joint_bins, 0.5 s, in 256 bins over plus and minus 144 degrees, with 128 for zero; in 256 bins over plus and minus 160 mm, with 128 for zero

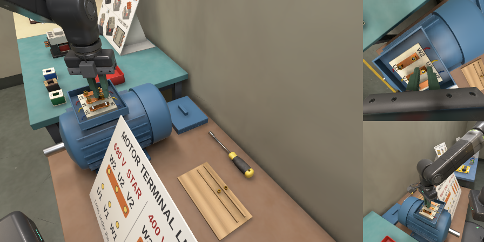R joints -37 33 91 0 56 169, 470 227 256, 0 0 -100, 74 -68 0, 16. Torso joints 496. Base. Camera 270 -278 629, 52 49 -70, 69 -72 1

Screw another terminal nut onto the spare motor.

130 126 127 128 131 125 37 128 128 128 128
